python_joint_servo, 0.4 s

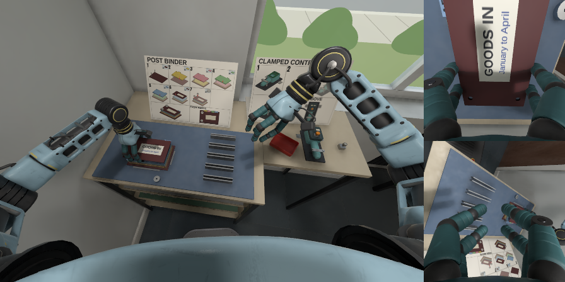R joints 45 53 -35 115 -77 96 124, 390 -146 274, -19 54 -82, -27 78 57, 19, tips 19 -18 131, 19 18 131, -19 18 131, -19 -18 131. L joints 40 50 -51 93 60 -88 22, 481 286 72, 0 0 -100, -98 19 0, 99, tips 19 58 131, 19 -58 132, -19 -58 131, -19 58 132. Torso joints 821. Base. Camera 124 -3 650, 54 -2 -84, -5 -100 0
right.servo_j([0.779, 0.926, -0.612, 2.007, -1.349, 1.675, 2.169])
right.gripper.move(0.019)
right.move_thumb(0.019, -0.018, 0.131)
right.move_index(0.019, 0.018, 0.131)
right.move_middle(-0.019, 0.018, 0.131)
right.move_ring(-0.019, -0.018, 0.131)
left.servo_j([0.704, 0.869, -0.897, 1.621, 1.054, -1.537, 0.387])
left.gripper.move(0.099)
left.move_thumb(0.019, 0.058, 0.131)
left.move_index(0.019, -0.058, 0.132)
left.move_middle(-0.019, -0.058, 0.131)
left.move_ring(-0.019, 0.058, 0.132)
torso.move(0.821)
base.move(0.000, 0.000, 0.000)

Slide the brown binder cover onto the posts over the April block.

left.servo_j([0.679, 0.857, -0.908, 1.591, 1.035, -1.492, 0.374])
left.gripper.move(0.084)
left.move_thumb(0.019, 0.039, 0.134)
left.move_index(0.019, -0.029, 0.135)
left.move_middle(-0.019, -0.026, 0.133)
left.move_ring(-0.019, 0.029, 0.134)
